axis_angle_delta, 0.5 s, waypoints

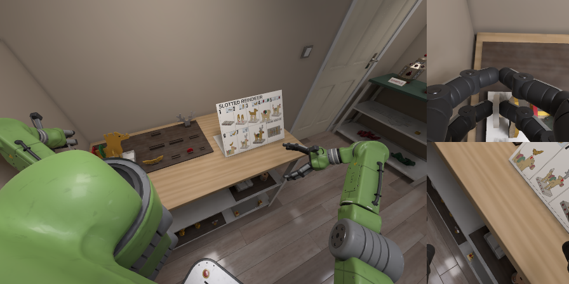R 623 -12 141, -9 78 -62, 89 34 29, 126, tips 18 -74 147, 18 74 147, -18 74 147, -18 -74 147. L 151 796 234, 40 58 -71, 83 -56 0, 0, tips 19 7 146, 18 -6 146, -18 -11 146, -18 8 146. Base. Head 33 45. Camera 101 47 674, 59 38 -71, 54 -84 0

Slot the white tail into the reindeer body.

right position: 0.0 0.0 0.0; rotation: -0.07 0.99 -0.08 0.1
left position: 0.0 0.2 -0.1; rotation: 0.93 0.34 0.11 0.4; thumb: 0.0 -0.2 -0.1; index: 0.0 0.3 -0.1; middle: 0.0 0.5 -0.1; ring: 0.0 -0.5 -0.2
base: 0.0 0.0 0.0
